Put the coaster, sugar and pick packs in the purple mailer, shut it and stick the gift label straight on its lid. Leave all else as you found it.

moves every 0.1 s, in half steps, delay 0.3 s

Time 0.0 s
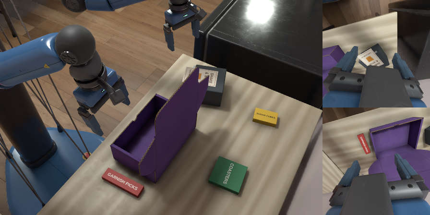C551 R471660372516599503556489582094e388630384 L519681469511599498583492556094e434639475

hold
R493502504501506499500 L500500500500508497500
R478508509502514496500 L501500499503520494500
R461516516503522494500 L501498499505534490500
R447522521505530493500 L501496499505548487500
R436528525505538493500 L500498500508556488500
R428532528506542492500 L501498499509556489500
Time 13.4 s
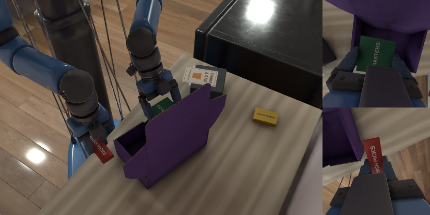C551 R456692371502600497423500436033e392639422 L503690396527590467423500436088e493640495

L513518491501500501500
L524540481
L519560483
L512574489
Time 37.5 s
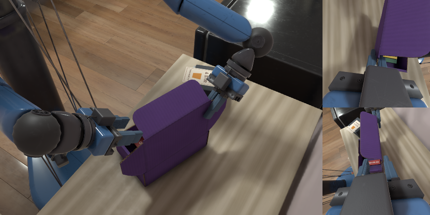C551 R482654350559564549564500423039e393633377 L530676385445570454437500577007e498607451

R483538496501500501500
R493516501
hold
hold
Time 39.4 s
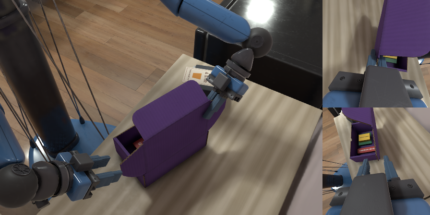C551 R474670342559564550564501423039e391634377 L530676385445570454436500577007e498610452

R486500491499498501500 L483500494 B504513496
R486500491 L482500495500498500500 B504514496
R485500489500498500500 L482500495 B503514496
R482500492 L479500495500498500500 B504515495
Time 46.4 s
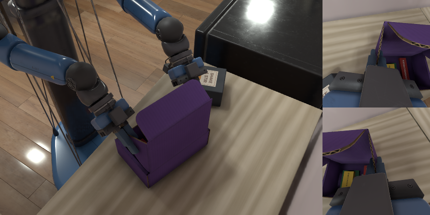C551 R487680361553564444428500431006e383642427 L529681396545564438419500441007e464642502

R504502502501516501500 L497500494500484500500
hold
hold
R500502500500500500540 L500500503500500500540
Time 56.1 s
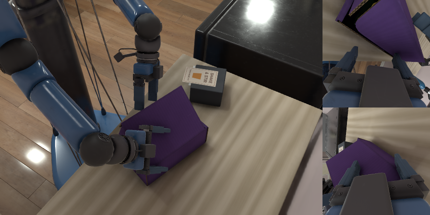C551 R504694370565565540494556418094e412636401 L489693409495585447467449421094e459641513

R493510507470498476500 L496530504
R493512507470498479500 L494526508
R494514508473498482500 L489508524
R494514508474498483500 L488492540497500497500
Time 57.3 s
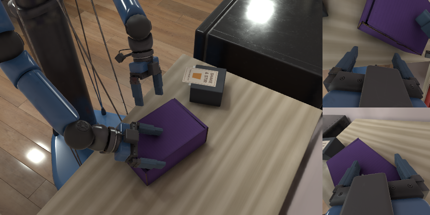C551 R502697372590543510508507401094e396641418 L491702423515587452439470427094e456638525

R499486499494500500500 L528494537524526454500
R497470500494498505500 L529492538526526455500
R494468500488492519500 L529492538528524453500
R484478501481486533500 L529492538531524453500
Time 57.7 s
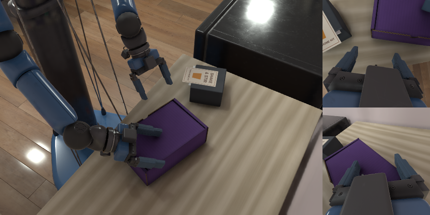C551 R501697373592539508508500400094e395642419 L498700432539583460420508441094e458636531

R480488499477482540500 L529490538532522455500
R477496499477480543500 L529490538533522456500
R476500497479476546500 L526492538535520458500
R475502499479474546500 L526492538537518458500
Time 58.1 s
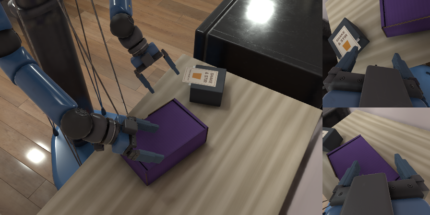C551 R499691373582556510517492402094e393642421 L504699440560573467421548463094e461635536

R475500499482472546500 L525490534537516461500
R475498499485470546500 L521490529534512463500
R476494500488470543500 L513492523527508473500
R476492500491472538500 L508494515516504482500
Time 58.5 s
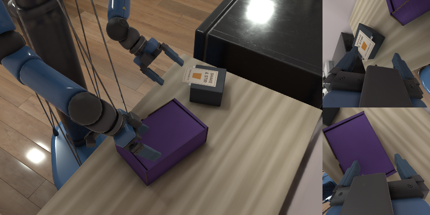C551 R493691373556582511539486409094e397641417 L510697448577558475438578492094e464634538

R483494499496478528500 L504498507508502490500
R489496499498486518500 L499500501503500497500
R494498500498492510500
hold
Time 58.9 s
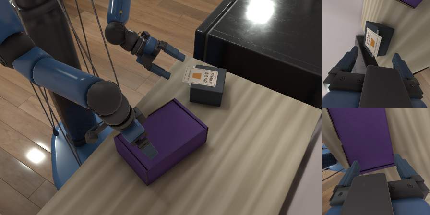C551 R488689372526596513560494420094e406639412 L513695453586547479454588510094e467634538

hold
hold
L526510496500500500460
L551518491500502500460
L550520493500502500460
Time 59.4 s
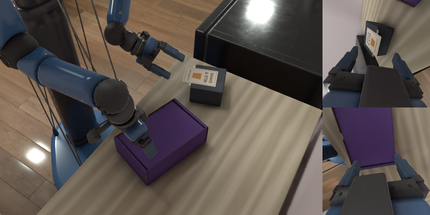C551 R487689372519597513564497424094e410638410 L513695453586547480454588510094e467634537

L537516493
L520510495
L504502499501500501460
L499500501
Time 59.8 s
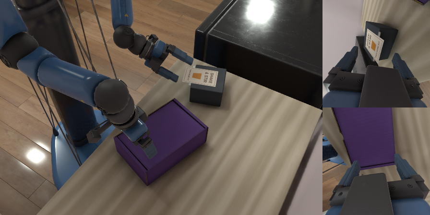C551 R487689372520597513564497423094e410638410 L521698451586547479454588510094e459635534

hold
R499498501
hold
R500500500
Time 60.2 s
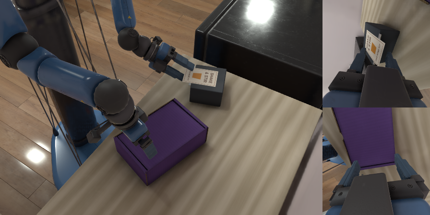C551 R487689372520597513564497423094e410638410 L524699451586547479454588511044e458636533

hold
hold
R500500500500500500460 L500500500500500500460
R500500500500500500460 L500500500500500500460
R500498500500500500460 L500500500500500500460
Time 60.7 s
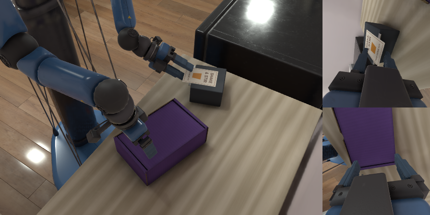C551 R487689373520597513564497423094e410638410 L524699451586547479454588511044e458636533

L500498500500500500464
hold
R500500500500500500460
R500500500500500500461 L499504501500500500500
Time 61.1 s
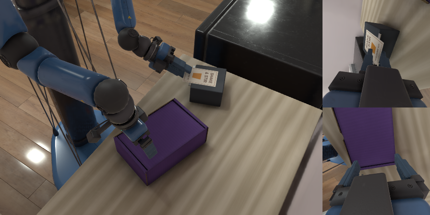C551 R487689373520597513564497423080e410638410 L524699451586547479454588511007e458636533

R500500500 L499506501
hold
hold
L497506503
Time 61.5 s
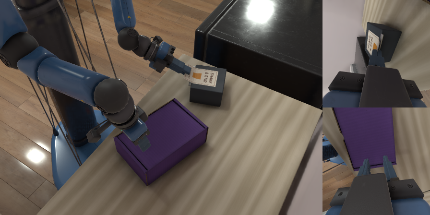C551 R487689373520597513564497423029e410638410 L524698451587545479456589510000e458636533

L496490501
L496468501
L496446501
L497438500
L495438491501502501500
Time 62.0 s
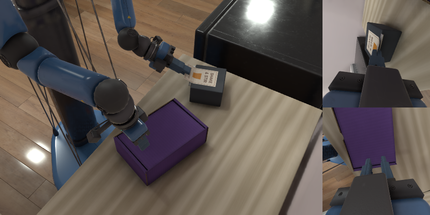C551 R487689372519597513564498423026e410638410 L524697450586546479455589511000e458635534

L491442475501508501500
L479454441501518501500
L465466408501528501500
L455474387501534501500
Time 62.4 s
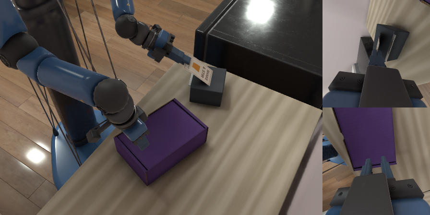C551 R487689373520597513564497423026e410638410 L523683449585548478454588512000e457634537

L448480380500538500500
L445488377500538500500
L447496378500538500500
L449504381497538500500
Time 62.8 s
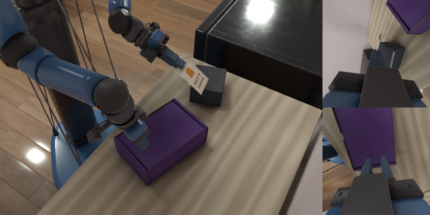C551 R487689373519597513564497423026e410638410 L514676428578549461457587523000e463637529

L453510391496536498500
L464510419496528498500
L474508448497518500500
L486504475
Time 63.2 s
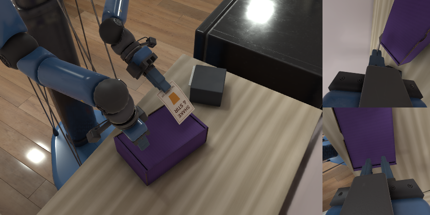C551 R487689373520597513564497423026e410638410 L502676402564548440466588533000e465641515

L496502493
L501500501500502500500
L501500501
hold
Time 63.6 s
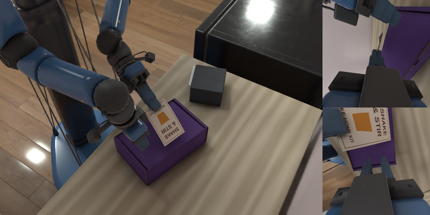C551 R487689372520597513564497423026e410638410 L498677392557546433470589535000e465641511

L500504500
L499520501
L497538503501500501500
L495544507
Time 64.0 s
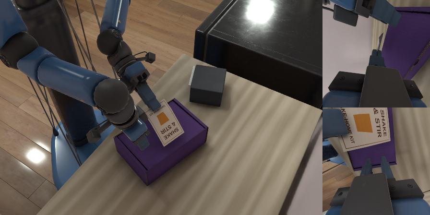C551 R487689373520597513564497423026e410638410 L498677392557546432470589536000e465641511

R503500503 L492542510
R519506515 L491540511
R538512530 L489540512
R559516547 L492538512
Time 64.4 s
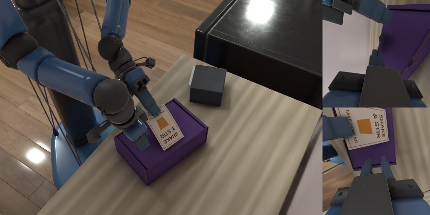C551 R487689373520597513564497423026e410638410 L497685393557547432470588536000e465641511

R572522556500500497500 L495534507
R565524551 L497520503
R548526538
R526526520
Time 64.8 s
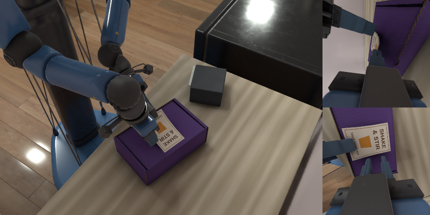C551 R497692380520597513564497424026e416637410 L495694395557547432470588536000e465641511

R508524506
R500514500
hold
hold
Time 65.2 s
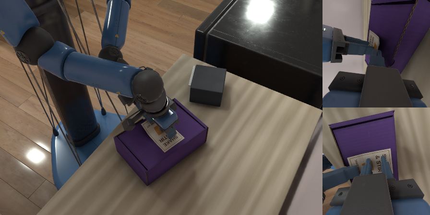C551 R506698387520597513564497424027e421635411 L495696396556548433469588536000e465641510

L500500500500500500500
hold
hold
hold
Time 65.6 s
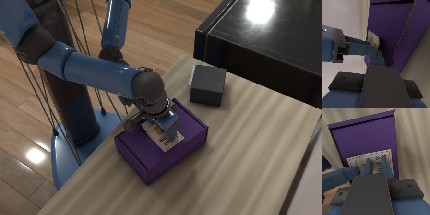C551 R506698387520597514564497423027e421635410 L495696396556548433469588537000e465641510

hold
L500500500500500500500
hold
hold
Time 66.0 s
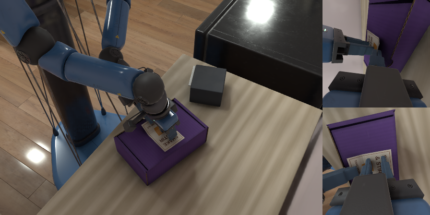C551 R506699387520597514564497423027e421635410 L495697396556548433469588537000e465641510

hold
L500498500499500499513
hold
hold
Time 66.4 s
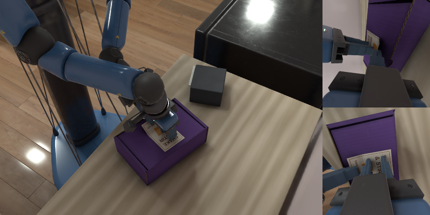C551 R506699387521597513564497423027e421635411 L495697396556549433469587537000e465641510

L500496500500500500500
hold
hold
hold
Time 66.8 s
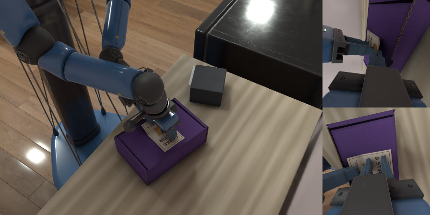C551 R506699387521597513564497423026e421635411 L495697395556548433469588537013e465641510

L489494512499500499500
L480486526497500497500
L494480541
R496504501 L515474549
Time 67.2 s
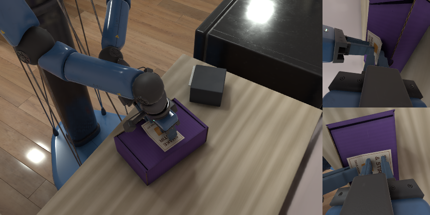C551 R506699387521597513564497423026e421635411 L495697396556548433469588537013e465641510

R485500513500502500500 L531468555
R473496530 L537464556
R465496539 L530470545
R463498539499500499500 L522478534
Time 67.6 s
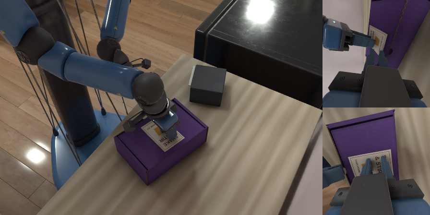C551 R506699388521597513564497423026e419636411 L495691405557547432470588536013e466639523

R472510528 L512488519
R487520515 L504496504
R495516507
hold
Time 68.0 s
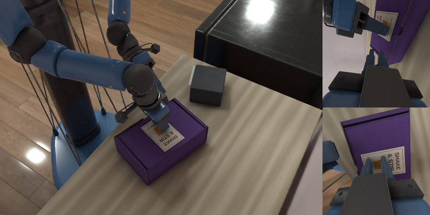C551 R500698395521597512564496423026e412639415 L501686414556547432470588536013e463637531

hold
hold
R491492505503500503540 L512490511500500500540
R484466503504502502540 L524478521500500500540
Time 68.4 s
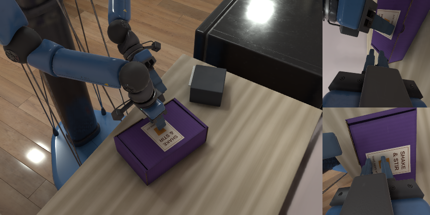C551 R498699396522597512563495423026e410639416 L501685414557547432470588536013e462637531

R473446482504512496540 L537468532500500500540
R452444462507524493540 L545462540500500500540
R435444449509532489540 L545462540500500500540
R427444440509534489532 L541464536500500500530
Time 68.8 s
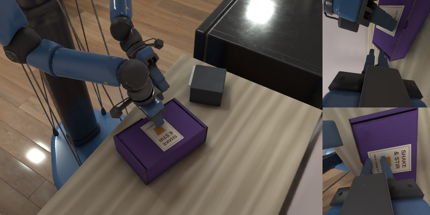C551 R497696397521597513563497422026e409639417 L504683417557547432470588536013e460636533

R427446440509534489500 L531472526
R436452444508532490500 L523482517
R454466458506524495500 L514492509
R470478473504516496500
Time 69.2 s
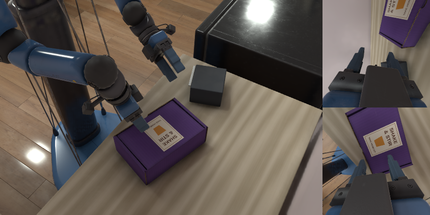C551 R481682385532594513542498409070e395642420 L515674426556547432469588536070e447633536

R487488485
R496496496500502500500
hold
hold
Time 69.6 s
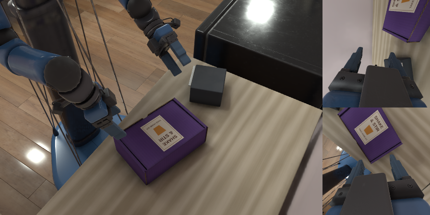C551 R472675377539591512527501404070e392642422 L517673428556547432470588536070e445632536

hold
hold
hold
hold
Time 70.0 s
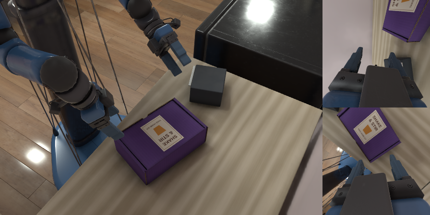C551 R472675377539591511526501403070e391642422 L517673428556547432470588536070e445632536

hold
hold
hold
hold
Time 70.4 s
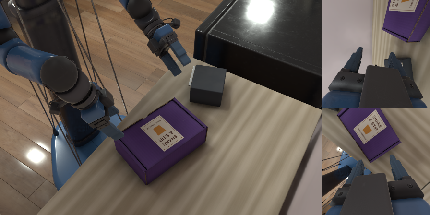C551 R472675377539591511526501403070e392642422 L517673428556547432470588536070e445632536

done
